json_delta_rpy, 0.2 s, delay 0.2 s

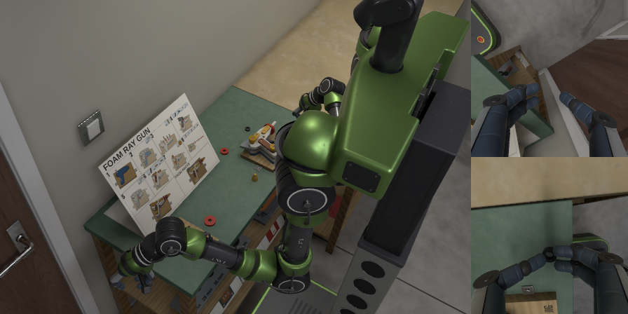R 338 -490 23, 0 0 -100, -100 1 0, 9, tips 0 -13 130, 12 13 131, -12 13 130. L 420 458 136, 23 11 -97, 55 80 22, 30, tips 0 24 146, 12 -24 146, -12 -23 146. Base. Camera -106 829 1281, 34 -59 -73, -85 -53 3

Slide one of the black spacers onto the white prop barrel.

{"right": {"position": {"x": 6.5, "y": 8.7, "z": 10.5}, "rotation": {"roll": 0.0, "pitch": 0.0, "yaw": 1.0}, "grip": 0.00}}
